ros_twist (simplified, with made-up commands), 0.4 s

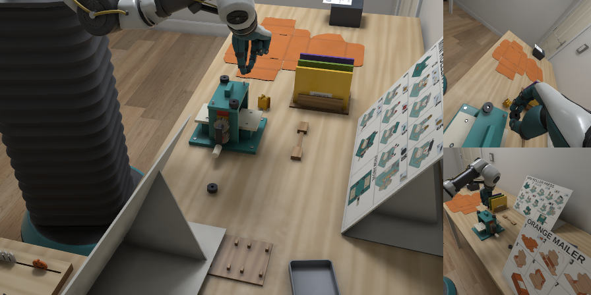R 570 -318 172, -1 0 -100, 40 92 0, 14, tips 13 32 124, 25 59 126, 6 64 126, -10 43 56, -22 41 51. Base. Camera 521 -1348 720, -1 79 -61, 100 0 -1

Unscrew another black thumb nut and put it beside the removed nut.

twist: {linear: {x: -0.011, y: -0.168, z: 0.006}, angular: {x: -0.01, y: -0.02, z: -1.10}}
gripper: {position: 0.001}
thumb: {thumb_x: 0.002, thumb_y: -0.002, thumb_z: 0.002}
index: {index_x: 0.000, index_y: 0.000, index_z: 0.000}
middle: {middle_x: 0.000, middle_y: 0.000, middle_z: 0.000}
ring: {ring_x: 0.000, ring_y: 0.000, ring_z: 0.000}
little: {little_x: 0.000, little_y: 0.000, little_z: 0.000}
cmd_vel: {linear: {x: 0.000, y: 0.000}, angular: {z: 0.000}}
